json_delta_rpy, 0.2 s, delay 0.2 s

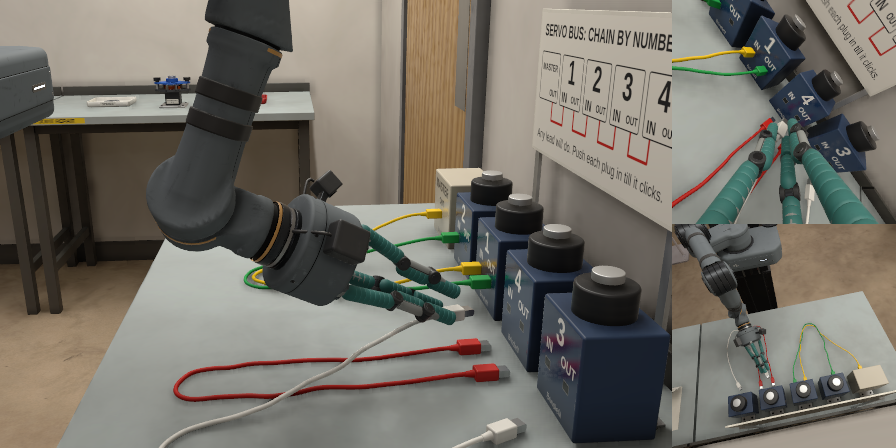R 596 13 875, 85 24 -48, 46 12 88, 19. Base. Camera 446 -684 1195, 5 95 -31, 100 -5 -1

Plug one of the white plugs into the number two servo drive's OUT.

{"arm": {"position": {"x": 1.9, "y": 45.8, "z": 1.2}, "rotation": {"roll": -0.4, "pitch": -0.4, "yaw": -2.4}, "grip": 0.00}}
